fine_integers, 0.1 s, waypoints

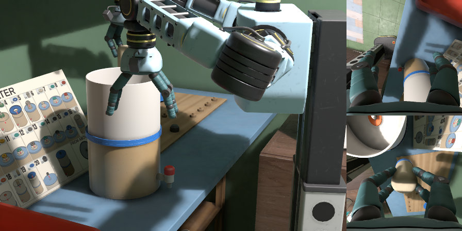R 428 -119 333, 0 0 -100, 89 -45 0, 30, tips 19 -22 130, 19 23 131, -19 25 131, -19 -24 130. L 330 284 297, 0 0 -100, 100 -5 0, 112, tips 18 66 131, 19 -66 131, -19 -66 131, -19 66 131. Base. Camera 182 1366 640, 7 -95 -31, -100 -8 1
42818,-11909,33317,-26746,-16427,52,2952,1904,-2230,13011,1857,2342,13063,-1857,2500,13067,-1857,-2433,13044,32998,28441,29681,22801,21609,-56,11170,1826,6585,13066,1857,-6622,13103,-1857,-6620,13114,-1857,6588,13124,0,0,0

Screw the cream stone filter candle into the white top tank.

43056,-9130,39371,-24121,-20114,17,1529,1829,-328,12310,1857,-725,11762,-1857,-579,11768,-1857,562,11746,32945,28420,29670,22873,21527,-73,11170,1825,6588,13063,1857,-6661,13107,-1857,-6591,13125,-1857,6617,13152,-16,20,1
